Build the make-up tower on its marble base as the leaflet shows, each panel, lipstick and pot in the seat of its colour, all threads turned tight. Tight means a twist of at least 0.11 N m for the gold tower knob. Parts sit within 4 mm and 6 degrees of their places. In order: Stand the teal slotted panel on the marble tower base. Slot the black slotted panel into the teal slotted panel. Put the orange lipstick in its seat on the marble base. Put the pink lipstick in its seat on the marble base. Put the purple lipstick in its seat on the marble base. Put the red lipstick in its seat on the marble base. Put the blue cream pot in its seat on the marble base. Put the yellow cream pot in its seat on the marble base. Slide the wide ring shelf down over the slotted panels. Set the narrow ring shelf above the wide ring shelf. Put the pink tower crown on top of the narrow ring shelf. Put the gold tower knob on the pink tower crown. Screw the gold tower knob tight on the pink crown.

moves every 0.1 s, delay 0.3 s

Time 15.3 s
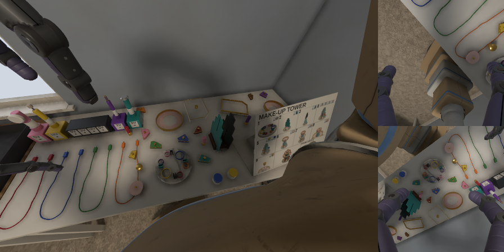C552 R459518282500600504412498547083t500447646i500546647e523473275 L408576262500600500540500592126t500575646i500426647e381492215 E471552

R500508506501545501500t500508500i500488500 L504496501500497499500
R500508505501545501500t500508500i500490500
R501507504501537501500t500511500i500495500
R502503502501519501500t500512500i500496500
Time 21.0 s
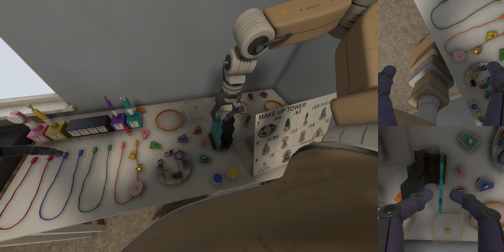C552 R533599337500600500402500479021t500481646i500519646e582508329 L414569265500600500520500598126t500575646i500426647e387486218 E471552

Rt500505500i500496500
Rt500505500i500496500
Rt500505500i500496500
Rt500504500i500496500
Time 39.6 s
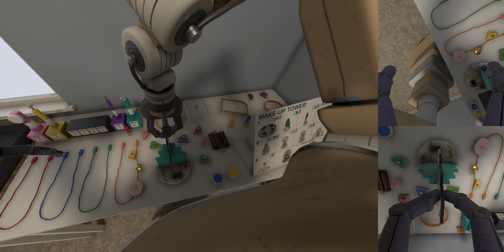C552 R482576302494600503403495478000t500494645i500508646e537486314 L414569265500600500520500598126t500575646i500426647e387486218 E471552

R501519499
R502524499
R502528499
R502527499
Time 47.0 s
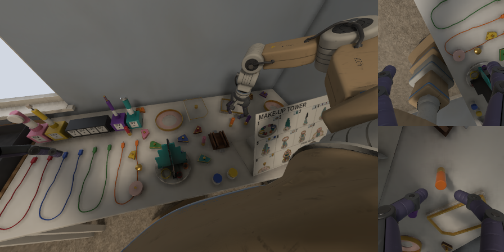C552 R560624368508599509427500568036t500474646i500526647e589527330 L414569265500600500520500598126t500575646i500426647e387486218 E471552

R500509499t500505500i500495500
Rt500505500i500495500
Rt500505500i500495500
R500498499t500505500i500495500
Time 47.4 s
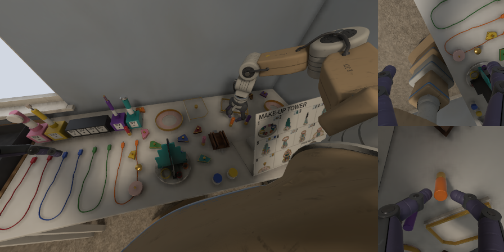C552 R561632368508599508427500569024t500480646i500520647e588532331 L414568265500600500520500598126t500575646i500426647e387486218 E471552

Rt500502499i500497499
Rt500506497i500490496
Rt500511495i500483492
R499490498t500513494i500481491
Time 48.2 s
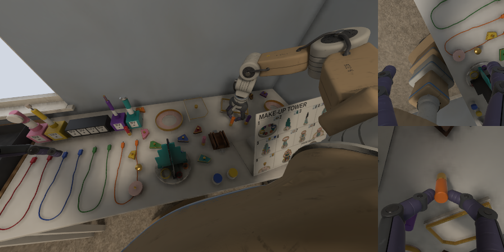C552 R560630368508599509427500568014t500485645i500516646e588532331 L414568265500600500520500598126t500575646i500426647e387486218 E471552

R469478462499478500500
R467484459498477500500
R466488458498476500500
R466493458499476500500
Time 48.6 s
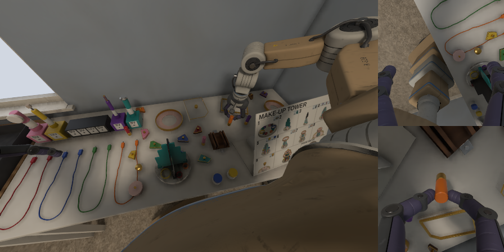C552 R552619358506599509414500552014t500485645i500516646e591527330 L414568265500600500520500598126t500575646i500426647e387486218 E471552

R465496456499476501500
R465498457499476501500
R465499457499476501500e460492509
R466499457499477500500e454486508
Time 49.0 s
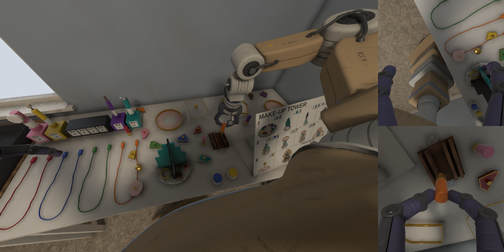C552 R539615341503599510402501520014t500485645i500516646e586524331 L414568265500600500520500598126t500575646i500426647e387486218 E471552

R466498457499477500500e450489505
R466499457500477501500e448495502
R466499457500477501500
R466499457500477501500
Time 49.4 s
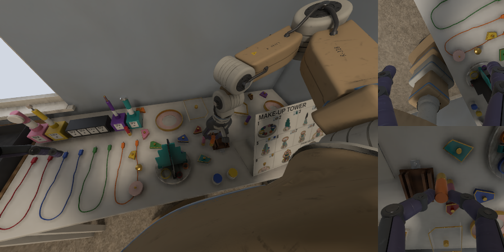C552 R524616324499600510401500486014t500485645i500516646e570521335 L414569265500600500520500598126t500575646i500426647e387486218 E471552

R466499458501477501500
R467503466501479501500
R469509477501483500500
R476513492500490500500
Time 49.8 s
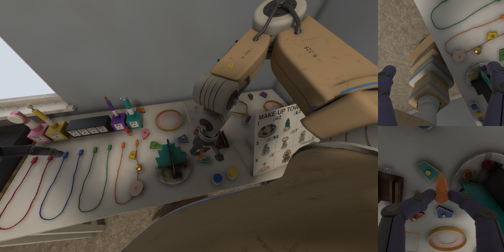C552 R510616306495599510411500454014t500485645i500516646e546520334 L414569265500600500520500598126t500575646i500426647e387487218 E471552

R484514505500496501500
R494509508
R499503504
hold
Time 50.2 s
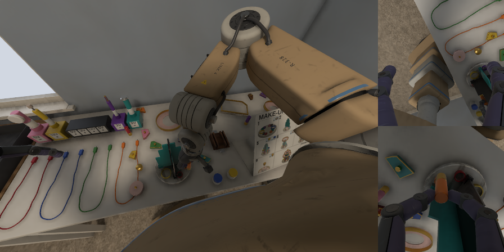C552 R498620299493599509423501437014t500485645i500516646e529524330 L414569265500600500520500598126t500575646i500426647e387487219 E471552

hold
hold
hold
hold
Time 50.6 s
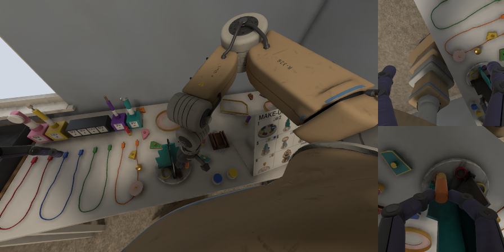C552 R497622301492599509423500436014t500485645i500516646e530526330 L414569265500600500520500598126t500575646i500426647e387487218 E471552

R502499500
hold
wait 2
R500501503
R498503507
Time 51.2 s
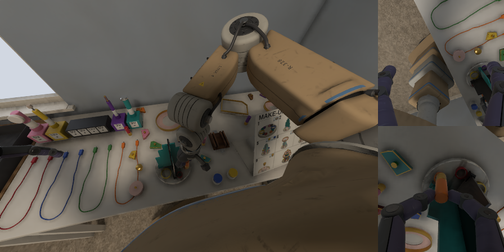C552 R497622301492599509423500436014t500485645i500516646e530526330 L414569265500600500520500598126t500575646i500426647e387487218 E471552

R497504508
R498504505
R500503502
R500503500
R501504499
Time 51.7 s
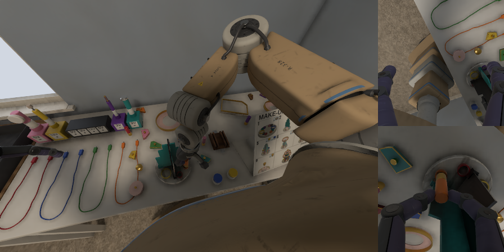C552 R496623303492599509423500437014t500485645i500516646e531527331 L414569265500600500520500598126t500575646i500426647e387487218 E471552

R501504499
R501504499
R501505499
R501505499e499503500
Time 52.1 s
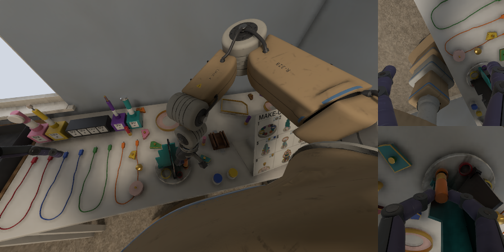C552 R496625304492599510423500437014t500485645i500516646e531529331 L414569265500600500520500598126t500575646i500426647e387487218 E471552

R501504499e499502500
Re500502501
R501500499
hold
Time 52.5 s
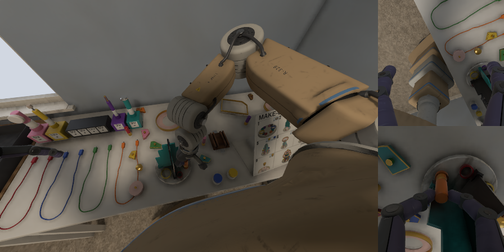C552 R496628304492599509423500437014t500485645i500516646e531531331 L414570265500600500520500598126t500575646i500426647e387487218 E471552

hold
Rt500509497i500486495
Rt500503499i500495499
Rt500499500i500501500
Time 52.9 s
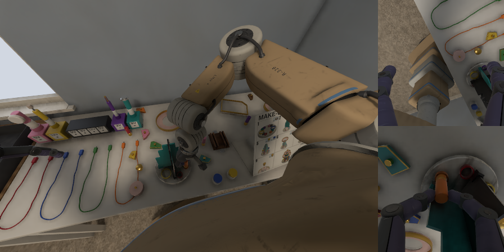C552 R496629304492599510423500437014t500485645i500516646e531532331 L414570265500600500520500598126t500575646i500426647e387487219 E471552

Rt500497500i500503500
Rt500496500i500504500
hold
Rt500497500
Rt500498500i500502500
R501498499t500498500
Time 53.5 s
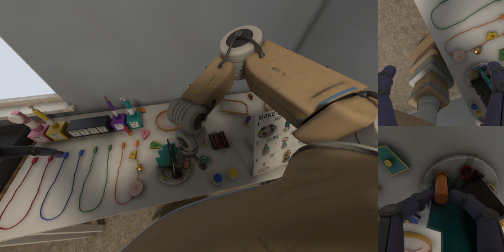C552 R496629304492599509423500437021t500481646i500519646e531532331 L414570265500600500520500598126t500575646i500426647e387487219 E471552

R502491498
R503483497i500501500
R505474494
R507469492t500499500
R507472493
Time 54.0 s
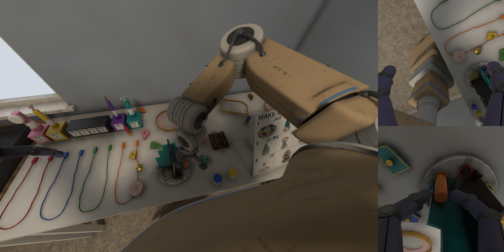C552 R496627304492599509423500437027t500478646i500521646e531531331 L414570265500600500520500598126t500575646i500426647e387487219 E471552

R505478494499500500500e505481498
R503488496e503489498
hold
hold
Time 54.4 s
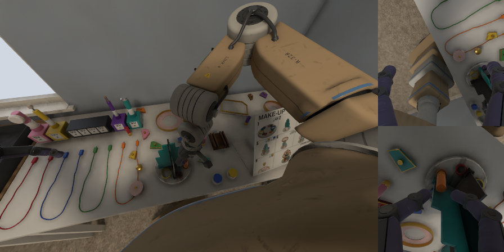C552 R498616301492599510423500436028t500477646i500522646e532522331 L414570265500600500520500598126t500575646i500426647e387487219 E471552

hold
R503492503501495501500t500491500i500509500
R507485508501489502500
R514487520501484504500
R521494531502480505500
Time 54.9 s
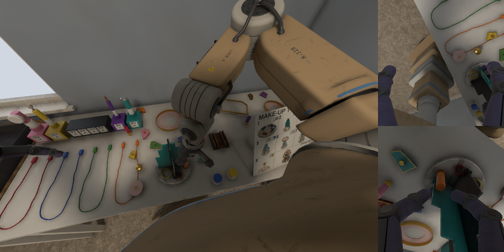C552 R498614301492599509423499436028t500477646i500522646e533518330 L414569265500600500520500598126t500575646i500426647e387487218 E471552

R525501539503479505500
R525507540503480505500
R526510541504481505500
R525511540504481505500
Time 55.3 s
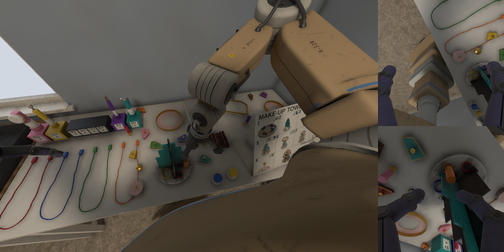C552 R503609309485599508438497422045t500469646i500530647e549517334 L414569265500600500520500598126t500575646i500426647e387487219 E471552

R523513537504482504500e550516490
R520514533504485504500e539513489
R514516522504490503500
R507516510503495501500
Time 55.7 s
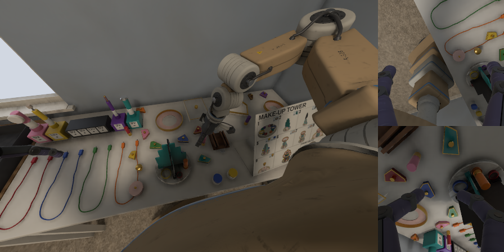C552 R513614326476597507462497408046t500468646i500531647e577525334 L414569265500600500520500598126t500575646i500426647e386487218 E471552

R502510503
hold
R500499498
hold
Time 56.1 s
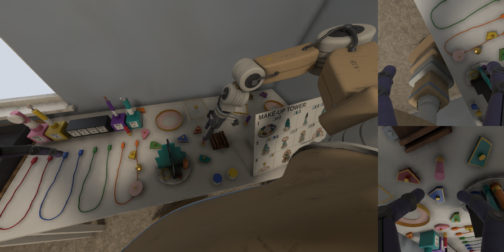C552 R518620336471596506477500403046t500468646i500531647e588530331 L414569265500600500520500598126t500575646i500426647e386486218 E471552

Rt500504500i500495500
R499505499
R499512499t500504500i500495500
R500516499500499500500t500504500i500495500
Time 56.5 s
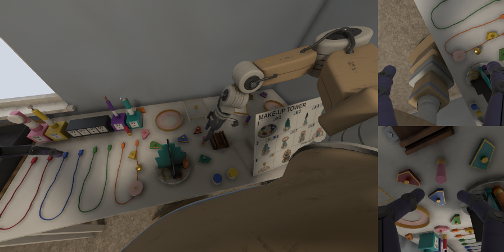C552 R519622336471596507477500403046t500468646i500531647e588531331 L414569265500600500520500598126t500575646i500426647e387486218 E471552

R500518498t500504500i500495500
R500517499t500504500i500495500
R500515499t500504500i500495500
R500508499t500504500i500495500
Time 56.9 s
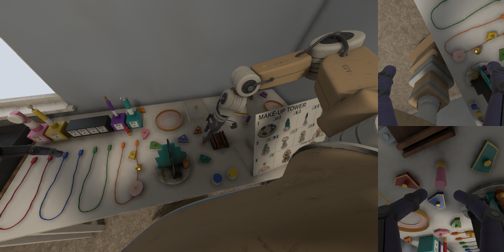C552 R519626336471596507478500403036t500473646i500525647e587534332 L414569265500600500520500598126t500575646i500426647e387486218 E471552

Rt500504500i500495500
Rt500504500i500495500
Rt500504500i500495500
Rt500504500i500495500
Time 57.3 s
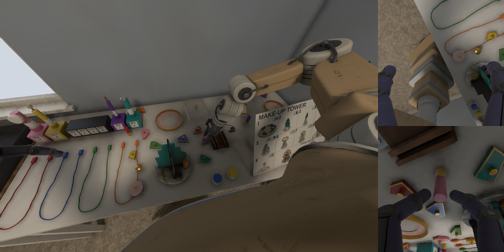C552 R519633336471596506478500402025t500478646i500519647e586537332 L414569265500600500520500598126t500575646i500426647e387486218 E471552

Rt500501500i500497499
Rt500506498i500490496
Rt500511495i500483492
Rt500513495i500482492
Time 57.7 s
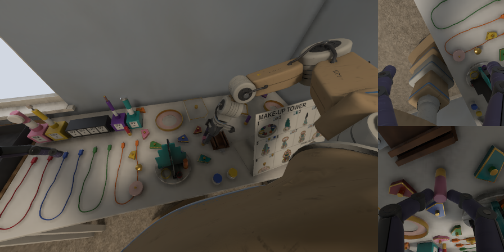C552 R519633336471596507478500402017t500482646i500515647e586538332 L414569265500600500520500598126t500575646i500426647e387486218 E471552

R499498498t500513495i500481492
hold
hold
R500499499
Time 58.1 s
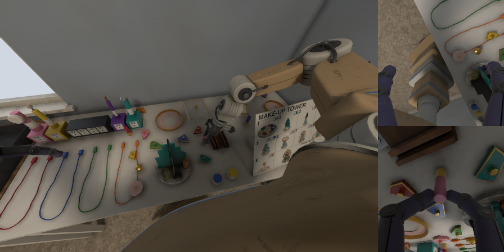C552 R519633336471596507478500402014t500483645i500514646e586538332 L414569265500600500520500598126t500575646i500426647e387486218 E471552

hold
R500494499
R500485499
R500475499
R500466498
R500464498e503479498
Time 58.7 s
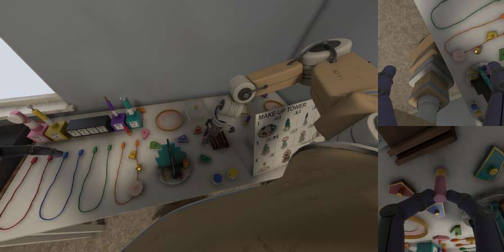C552 R518632336471596507478500402014t500483645i500514646e586537332 L414569265500600500520500598126t500575646i500426647e387486218 E471552

R500469499e503481498
R500480499e501489499
R500491499e500496500
Re498499501
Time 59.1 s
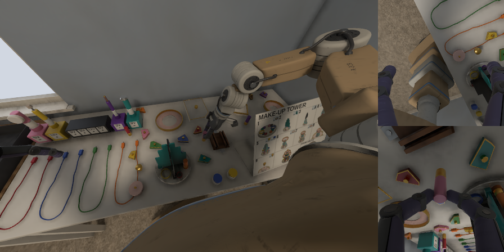C552 R518620336471595507478500402014t500483645i500514646e588531331 L414569265500600500520500598126t500575646i500426647e386487218 E471552

hold
hold
B502502505
B509509518
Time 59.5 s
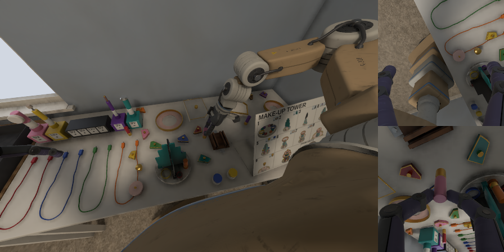C552 R518615336471596507478500402014t500483645i500514646e589528331 L414569265500600500520500598126t500575646i500426647e387486218 E471552

B517519535
B525529551
B529534561
R498498498500500500500 B531535564
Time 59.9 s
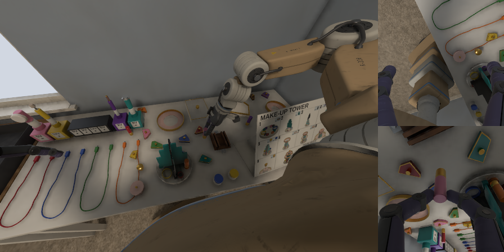C552 R518615336471595507478500402014t500483645i500514646e587528331 L414569265500600500520500598126t500575646i500426647e385486219 E471552

B529533561
B524527549
B516519534
B508509517
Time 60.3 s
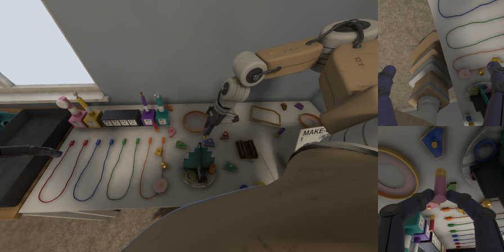C552 R518615336471596506478500402014t500483645i500514646e589528331 L413569265500600500520500598126t500575646i500426647e387487218 E471552

hold
hold
hold
hold
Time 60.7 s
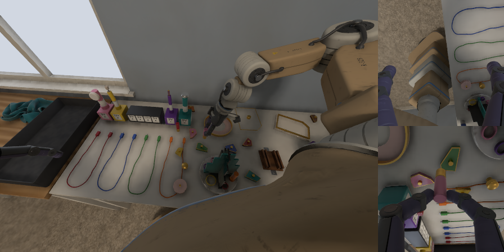C552 R519615335471596507478500402014t500483645i500514646e591528330 L415569264500600500520500598126t500575646i500426647e388486218 E471552

hold
hold
hold
hold
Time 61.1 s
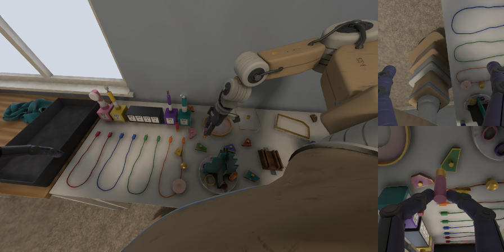C552 R518615336471595506478500402014t500483645i500514646e588528331 L414569265500600500520500598126t500575646i500426647e386486218 E471552

hold
hold
R500498497502492498500
R500498495504483496500
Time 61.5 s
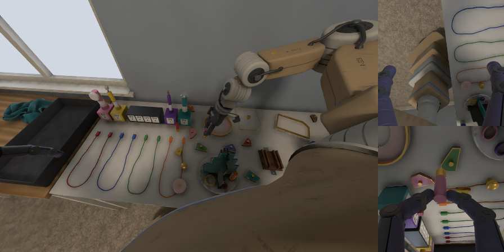C552 R518615336471595506478500402014t500483645i500514646e589528331 L414569265500600500520500598126t500575646i500426647e387486218 E471552

R499499492505473493500
R499499490506465491500
R499498490505460490500
R500498490505459491500e474489505
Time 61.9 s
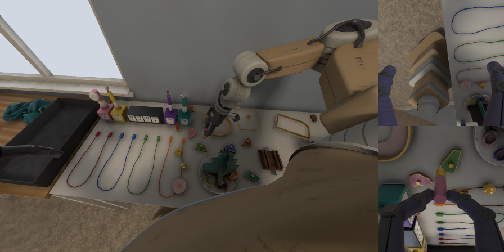C552 R518615335473596506489503401014t500483645i500514646e587527331 L414569265500600500520500598126t500575646i500426647e387486218 E471552

R500499489504458491500
R500499489502458492500
R499498489500457492500
R500499489500457493500
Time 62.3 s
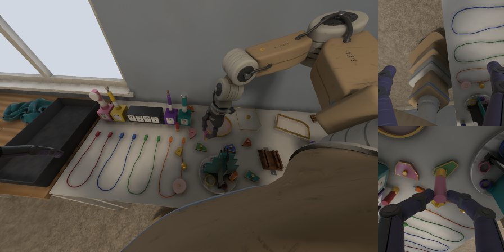C552 R518615331483599501542508410014t500483645i500514646e579524334 L414569265500600500520500598126t500575646i500426647e387486218 E471552

R500499489499458494500
R500499489497458494500e474493501
R499499490496458494500e474493501
R499499490495458495500e475494500
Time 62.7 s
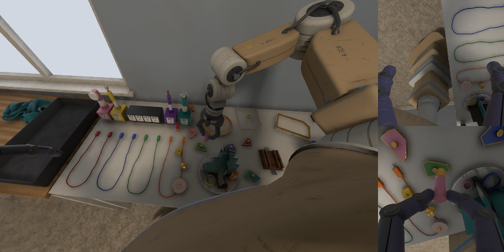C552 R519615327495600496587502451014t500483645i500514646e569521335 L414568265500600500520500598126t500575646i500426647e387486218 E471552

R500499490493459496500e478496499
R500499490492459496500e476496498
R500499489491459497500
R501500488490459497500
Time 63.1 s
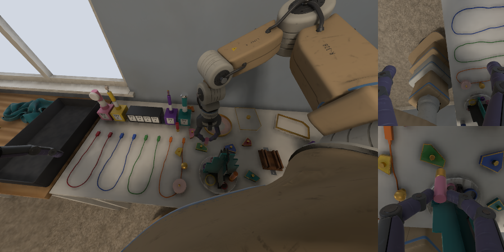C552 R519616323508599492599493511014t500483645i500514646e559519335 L414569265500600500520500598126t500575646i500426647e387486218 E471552

R506505487489462498500
R511511486490469498500
R514514487494481499500
R513513489498492500500
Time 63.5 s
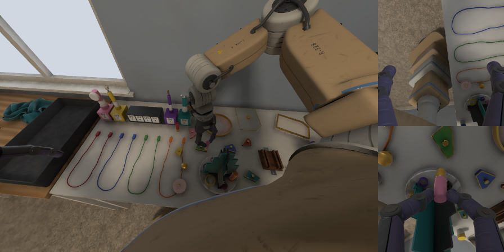C552 R519616319519597487575494566014t500483645i500514646e550517334 L414569265500600500520500598126t500575646i500426647e387486218 E471552

R509507493
R504501497
R501499499
hold
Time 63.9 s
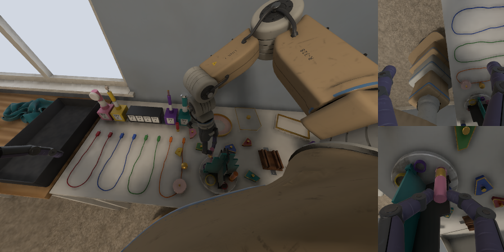C552 R524621314526595485552500586014t500483645i500514646e547521335 L414569265500600500520500598126t500575646i500426647e387486218 E471552

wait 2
R504501497
R507503496
R508504496499500500500
R506503497
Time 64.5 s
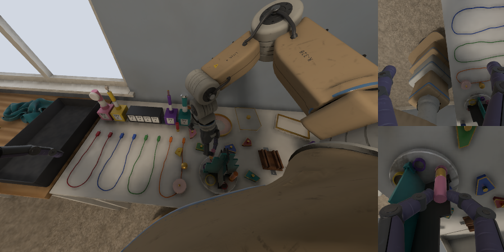C552 R525622313525596485552500585014t500483645i500514646e548521335 L414569265500600500520500598126t500575646i500426647e387486218 E471552

R503503498
R501504499
R501504499
R501504499
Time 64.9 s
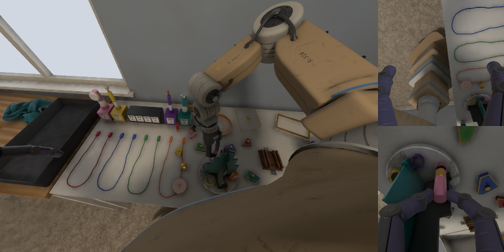C552 R527624312525595484552501585014t500483645i500514646e550523335 L414569265500600500520500598126t500575646i500426647e387486218 E471552

R501505499
R500505499
R500504499
R501504499
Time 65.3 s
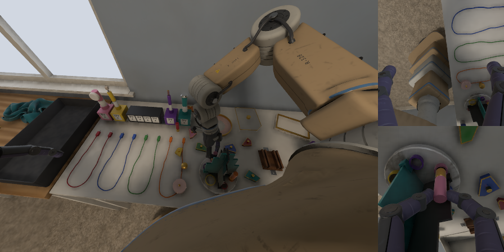C552 R528626312525595484552501585014t500483645i500514646e549525336 L414569265500600500520500598126t500575646i500426647e387486218 E471552

hold
hold
hold
Rt500510496i500487495
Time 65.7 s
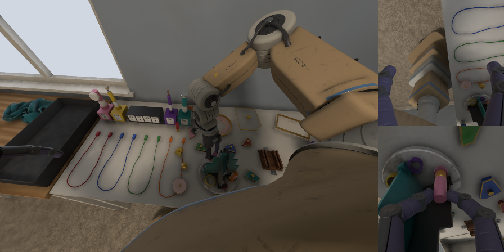C552 R528628312526595484552501585014t500483645i500514646e549526336 L414569265500600500520500598126t500575646i500426647e387486218 E471552

Rt500503499i500495499
Rt500499500i500501500
Rt500497500i500503500
Rt500495500i500505500
hold
Rt500498500i500504500
Ri500503500
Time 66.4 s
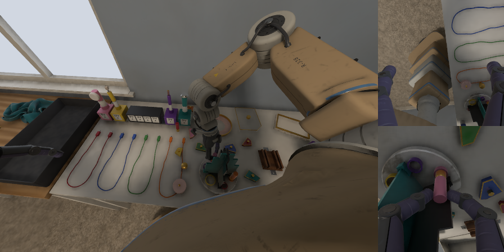C552 R528628312525595484552501585019t500481646i500516646e549527336 L414569265500600500520500598126t500575646i500426647e387486218 E471552

R500498500
R499491500i500502500
R497483501
R495474503
R493469504
